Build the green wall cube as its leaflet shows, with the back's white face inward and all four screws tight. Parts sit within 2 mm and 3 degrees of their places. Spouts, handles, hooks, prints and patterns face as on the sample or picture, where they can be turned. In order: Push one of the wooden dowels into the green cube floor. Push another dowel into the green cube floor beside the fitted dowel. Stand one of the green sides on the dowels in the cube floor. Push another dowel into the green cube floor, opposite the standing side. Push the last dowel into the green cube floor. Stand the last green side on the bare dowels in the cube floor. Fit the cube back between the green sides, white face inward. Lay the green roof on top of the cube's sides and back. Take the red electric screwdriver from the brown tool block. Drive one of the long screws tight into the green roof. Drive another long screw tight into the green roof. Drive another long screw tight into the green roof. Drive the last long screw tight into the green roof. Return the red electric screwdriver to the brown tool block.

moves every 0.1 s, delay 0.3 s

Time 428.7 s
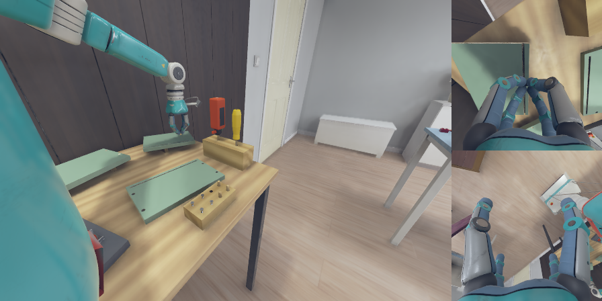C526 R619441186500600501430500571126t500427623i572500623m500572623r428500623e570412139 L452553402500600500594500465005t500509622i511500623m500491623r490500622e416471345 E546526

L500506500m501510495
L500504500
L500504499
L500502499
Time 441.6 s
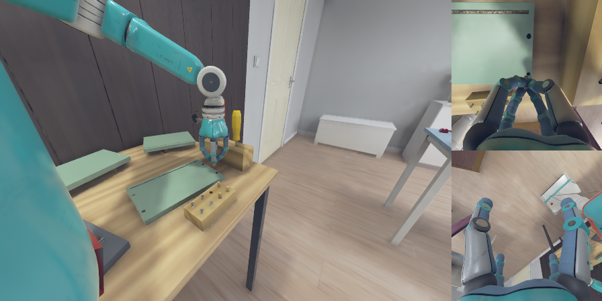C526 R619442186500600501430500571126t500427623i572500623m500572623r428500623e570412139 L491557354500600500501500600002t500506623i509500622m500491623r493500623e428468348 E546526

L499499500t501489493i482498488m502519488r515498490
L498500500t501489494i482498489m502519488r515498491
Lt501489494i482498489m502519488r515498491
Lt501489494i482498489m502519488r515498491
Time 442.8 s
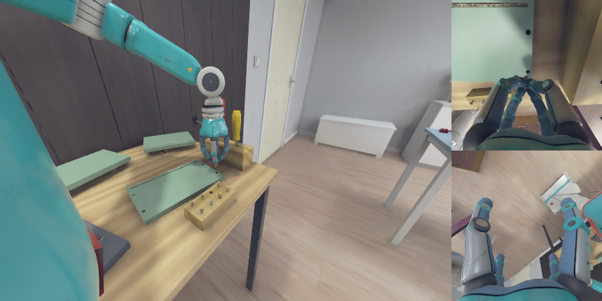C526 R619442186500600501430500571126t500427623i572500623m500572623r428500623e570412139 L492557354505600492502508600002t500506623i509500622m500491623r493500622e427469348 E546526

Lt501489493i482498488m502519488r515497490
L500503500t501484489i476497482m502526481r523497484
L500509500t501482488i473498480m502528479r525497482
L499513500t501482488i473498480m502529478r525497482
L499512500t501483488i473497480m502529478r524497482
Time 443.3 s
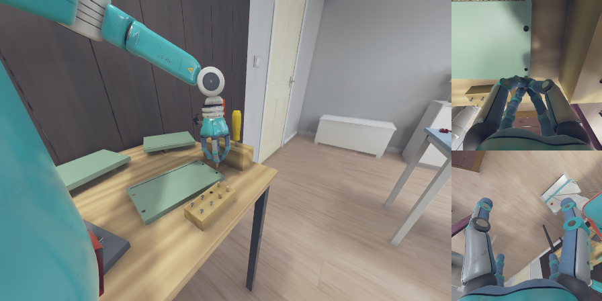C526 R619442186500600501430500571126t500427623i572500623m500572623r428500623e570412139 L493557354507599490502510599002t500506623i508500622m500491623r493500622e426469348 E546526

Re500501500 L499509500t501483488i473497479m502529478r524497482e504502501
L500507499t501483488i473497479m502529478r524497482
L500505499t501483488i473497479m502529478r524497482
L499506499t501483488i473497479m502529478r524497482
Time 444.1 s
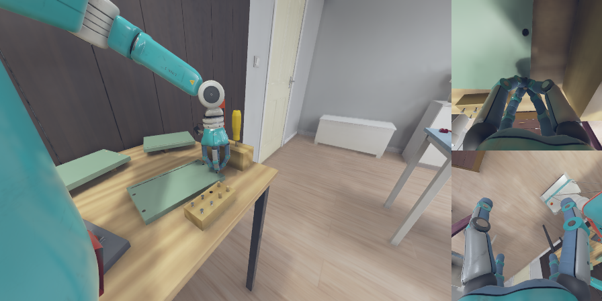C526 R619442186500600501430500571126t500427623i572500623m500572623r428500623e570412139 L493565354507599490502510600001t500505622i508500622m500490623r494500622e429472349 E546526

L499510499t501485490i474497481m502530478r523497483
Lt501485490i475497481m502530477r523497482
Lt500483488i476496482m503531477r524496483
Li477496483m503531477r526500480
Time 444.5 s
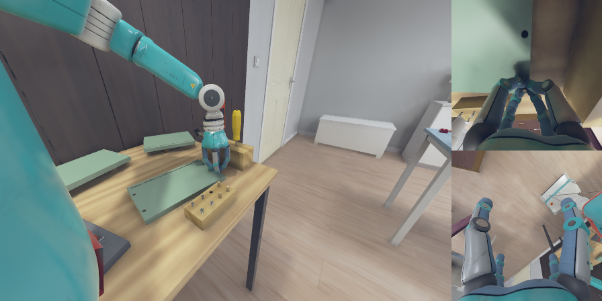C526 R619442186500600501430500571126t500427623i572500623m500572623r428500623e570412139 L493567354507599490502510600002t500504622i507500621m500489623r494500622e430473349 E546526

Li477496484m502531477
L500504498t500491494i487498493m502517490r514500491
L499501498t500499500i499500500m500501500r500500501
L499499499t500501500i501500500m500499500r499500500
L499498499t500503500i502500500m500498500r497500500
L499495499t500504499i503500499m500497499r497500499
L500491499502500501500
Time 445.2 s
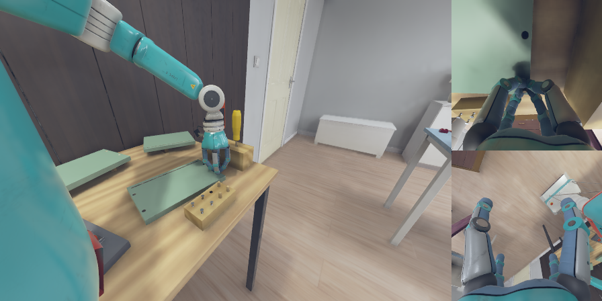C526 R619442186500600501430500571126t500427623i572500623m500572623r428500623e570412139 L493567354507599490502510600003t500505622i507500621m500488624r493500622e430474349 E546526

L500488499504500502500t500502500m500499500r498500500
L499487498505500503500t500503501i500500501m500501500r498500500
L499486498505500504500t500503501i501500502
L499486498505500504500t500504501i502500502r498500501
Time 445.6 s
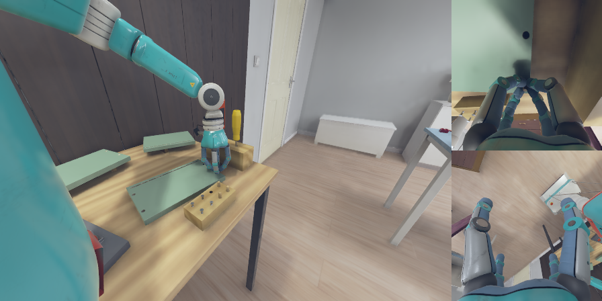C526 R619442186500600501430500571126t500427623i572500623m500572623r428500623e570412139 L493566354506599491502509600010t500508621i510500621m500485623r489500622e429473349 E546526

L499489499504500503500
hold
L499498499501500500500i501500500
hold
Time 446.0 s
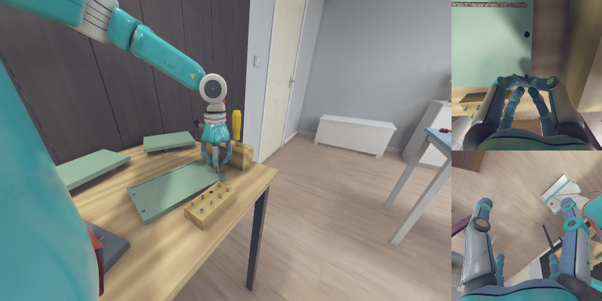C526 R619442186500600501430500571126t500427623i572500623m500572623r428500623e570412139 L492560353501600498502502600013t500512622i512500622m500486623r488500622e430469348 E546526

Li501500500
L501501499t500496501i496500501m500505500r505500500
L502504498
L502504497t500495500i495500500m500506500r506500500
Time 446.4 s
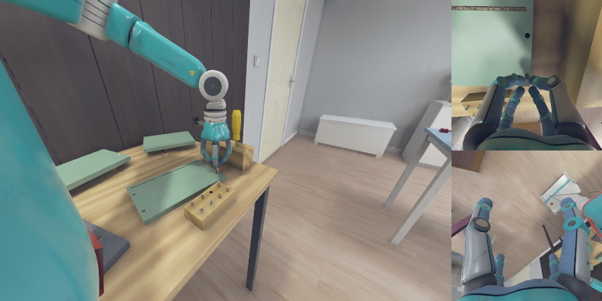C526 R619442186500600501430500571126t500427623i572500623m500572623r428500623e570412139 L492559353500600501502499600014t500513623i513500623m500486623r487500623e430469348 E546526

L500503498t500494499i493500499m500506499r506500499
L499502499t500494499i494500499m500506499r506500499
L499502500t500494499i494500499m500506499
L500502500t500495497i493500496m500507496r507500496
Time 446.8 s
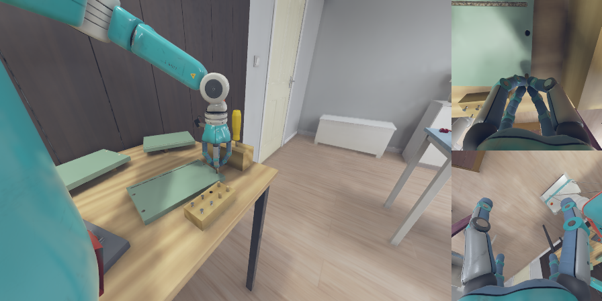C526 R619442186500600501430500571126t500427623i572500623m500572623r428500623e570412139 L493560353500600500501500600008t500510624i510500624m500489624r490500624e430470349 E546526

L500503500t500494497i492500496m500508496r509500496
L500504500i492500496m500508496
L500505500i492500496
L500505499t500492496i488500494m500511494r512500494
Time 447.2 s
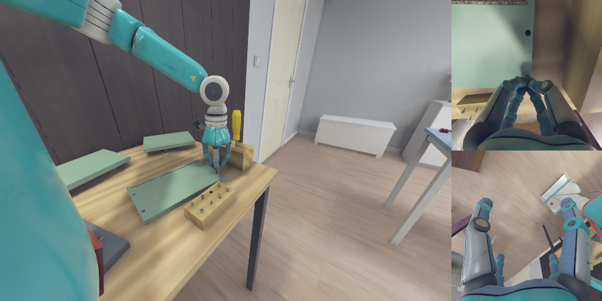C526 R619442186500600501430500571126t500427623i572500623m500572623r428500623e570412139 L493562353500600500501500600001t500507624i507500624m500493624r493500624e431470349 E546526

L499506499
L499509499r509500495
L499511499
L499512499r511500494
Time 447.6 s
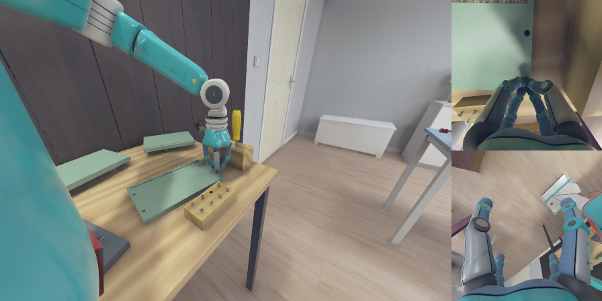C526 R619442186500600501430500571126t500427623i572500623m500572623r428500623e570412139 L493563353501600501501499600000t500506624i507500624m500493624r494500624e431471349 E546526

L499511499499500501500
hold
L498510499
hold
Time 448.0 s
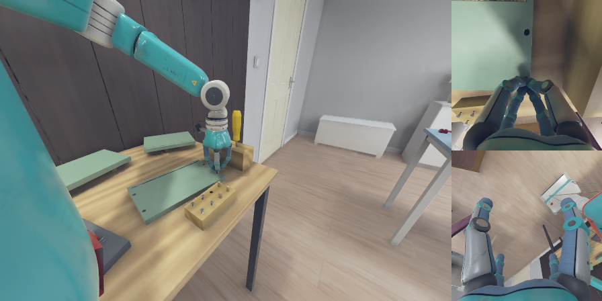C526 R619442186500600501430500571126t500427623i572500623m500572623r428500623e570412139 L494564353501600501501499600000t500507624i508500625m500494623r495500623e432472349 E546526

L498504499t500496498i493500497m500506498r505500498
L498495499t500499500i499500500m500501500r501500500
L498485498t500501500i502500500m500499500r499500500
L499478495t500503500i503500500m500497500r497500500e495486498
L502478483500498500500t500508499i508500499m500491499r492500499
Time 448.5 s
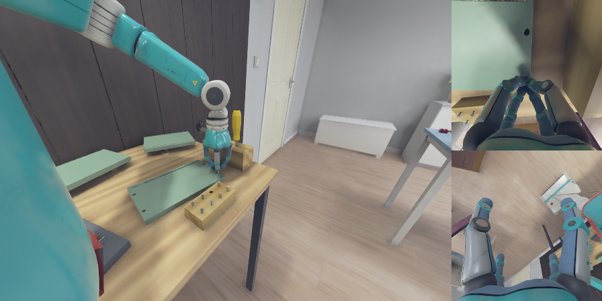C526 R619442186500600501430499571126t500427623i572500623m500572623r428500623e570412139 L494564353500600501501499600000t500507624i509500625m500494623r495500623e432472349 E546526

L503485466500496500500t500509499i509500499m500490500r490500499
L504490455500495500500i507500499m500492500
L504493452500494500500
L505494452500494500500i501500500
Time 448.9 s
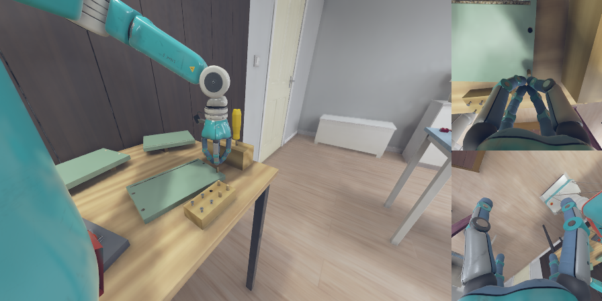C526 R619441186500600501430500571126t500427623i572500623m500572623r428500623e570412139 L493556349500600500500500600007t500511624i511500624m500491623r492500624e430466348 E546526

L504494455500495500500
L503495467500496500500
L501497484
hold
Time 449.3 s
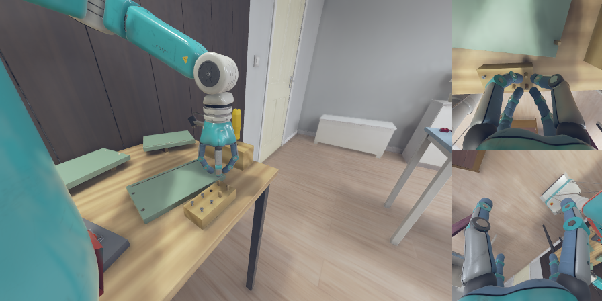C526 R619441186500600501430500571126t500427623i572500623m500572623r428500623e570412139 L495553330500600500492500600021t500517623i517500623m500483623r484500623e433466349 E546526

hold
L500508500e503503501
L500516500e507507501
L500518500
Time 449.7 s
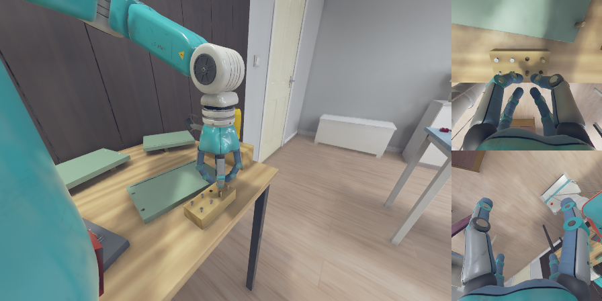C526 R619441186500600501430500571126t500427623i572500623m500572623r428500623e570412139 L496552321500600500489500599021t500518624i517500623m500483623r483500623e437467349 E546526

L500516500
L500513500
L500510500
L499506499
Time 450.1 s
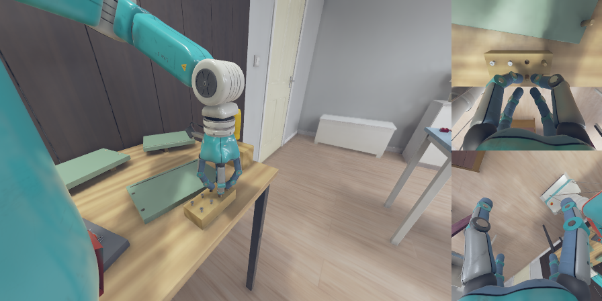C526 R619441186500600501430500571126t500427623i572500623m500572623r428500623e570412139 L496557321500600500489500599021t500518624i517500623m500483623r483500623e439470350 E546526

hold
hold
hold
hold
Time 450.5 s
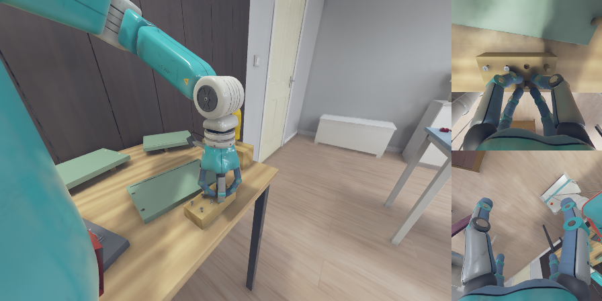C526 R619441186500600501430500571126t500427623i572500623m500572623r428500623e570412139 L496562321500600500489500599021t500518624i517500623m500483623r483500623e440473350 E546526

hold
Lt500495500i495500500m500504500r504500500
Lt500494500i494500500m500505500r505500500
Lt500494500i494500500m500505500r505500500
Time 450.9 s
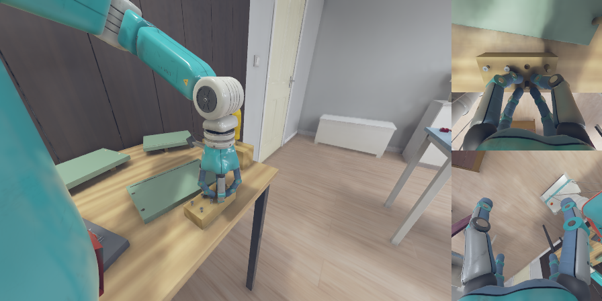C526 R619441186500600501430500571126t500427623i572500623m500572623r428500623e570412139 L496562321500600500489500599021t500518623i517500623m500483623r483500623e440473350 E546526

L500499500t500494500i494500500m500506500r505500500
Lt500494500i494500500m500506500r505500500
Lt500494500i494500500m500506500r505500500
Lt500498499i499500499m500501499r506500499
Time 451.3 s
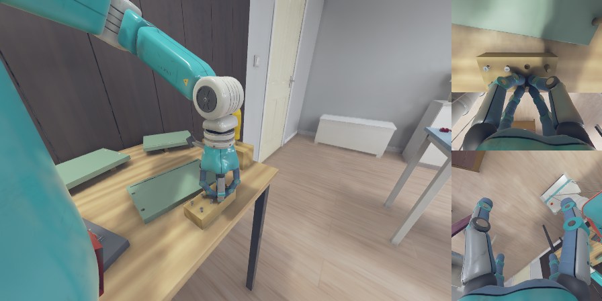C526 R619441186500600501430500571126t500427623i572500623m500572623r428500623e570412139 L496562321500600500489500599012t500512624i513500624m500487623r487500623e440473350 E546526

Lt500495497i493500496m500507496r506500497
Lt500491494i487500492m500514492r512500492
Lt500488492i483500489m500518489r516500489
L500498500t500489493i484500490r515500490
